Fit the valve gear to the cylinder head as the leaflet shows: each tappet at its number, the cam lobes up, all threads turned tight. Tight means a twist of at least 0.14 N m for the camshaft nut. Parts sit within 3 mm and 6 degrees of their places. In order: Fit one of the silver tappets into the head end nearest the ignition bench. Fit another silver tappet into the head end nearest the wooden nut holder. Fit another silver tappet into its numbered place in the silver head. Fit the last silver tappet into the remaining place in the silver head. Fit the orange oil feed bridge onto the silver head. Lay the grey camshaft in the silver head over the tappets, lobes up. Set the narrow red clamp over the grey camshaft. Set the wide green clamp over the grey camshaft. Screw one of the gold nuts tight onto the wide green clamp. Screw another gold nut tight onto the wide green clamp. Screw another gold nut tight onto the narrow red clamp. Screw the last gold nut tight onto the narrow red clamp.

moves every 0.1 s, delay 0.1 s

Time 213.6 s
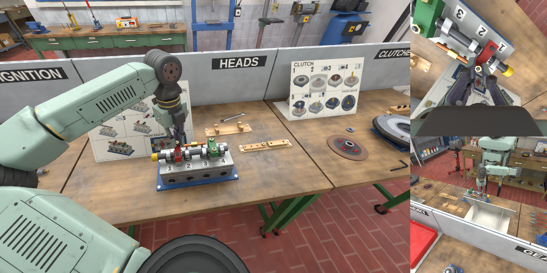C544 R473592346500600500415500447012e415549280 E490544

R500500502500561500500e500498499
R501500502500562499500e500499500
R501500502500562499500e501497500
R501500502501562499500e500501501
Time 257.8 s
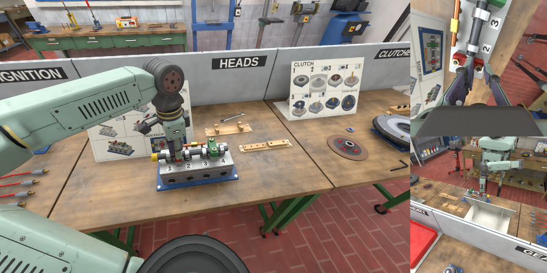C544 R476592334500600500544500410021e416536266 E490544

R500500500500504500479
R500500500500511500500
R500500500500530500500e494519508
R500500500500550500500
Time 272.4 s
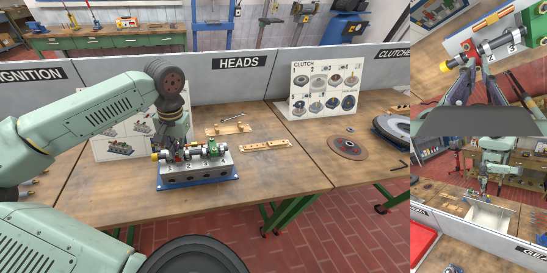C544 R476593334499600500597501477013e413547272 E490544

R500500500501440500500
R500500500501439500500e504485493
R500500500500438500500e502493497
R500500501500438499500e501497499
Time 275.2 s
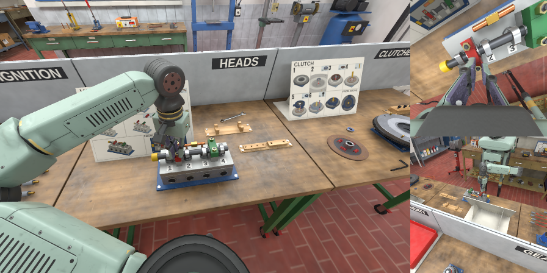C544 R476593334499600499596501472011e412550273 E490544

R501500501501500500522
hold
hold
hold
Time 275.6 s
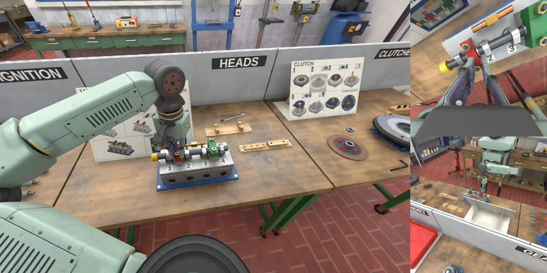C544 R476593334499600500596501472023e412550273 E490544

hold
hold
R500494500
R500485500
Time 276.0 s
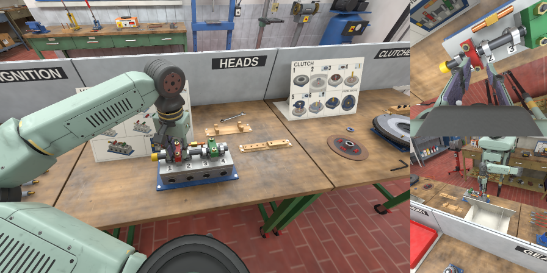C544 R476593334499600501596501472034e412550273 E490544

R500472496
R501459490
R503456481
R505461473e503480485
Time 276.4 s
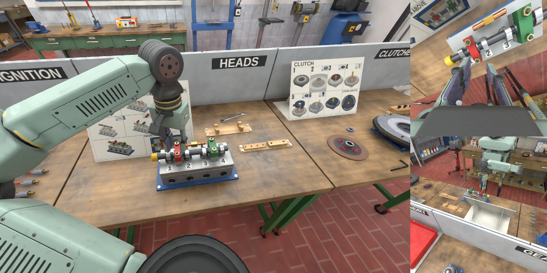C544 R476579332499600501596501472034e414543271 E490544

R505470471499500500500e502483483
R504480477
R503488485
R501494492
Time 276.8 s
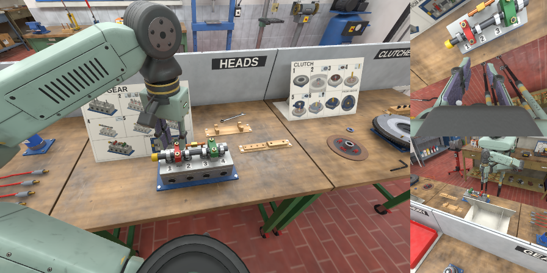C544 R478568321499600501596501472034e415538266 E490544

R500497496
hold
R500500500
hold
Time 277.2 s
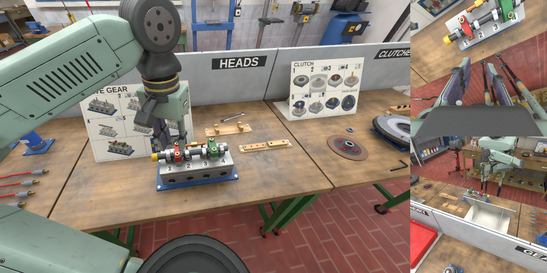C544 R478567320499600500596501472034e415538265 E490544

hold
hold
hold
hold
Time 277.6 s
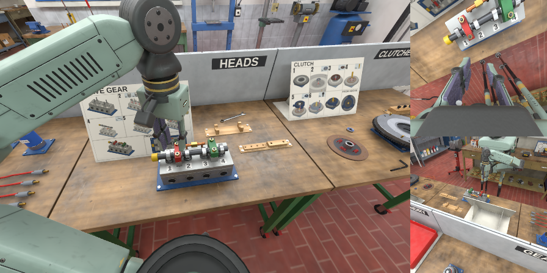C544 R478567320499600500596501472034e415538265 E490544

hold
hold
hold
hold
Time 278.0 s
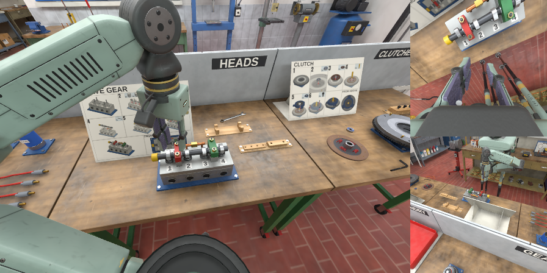C544 R478567320499600500596501472034e415538265 E490544

done
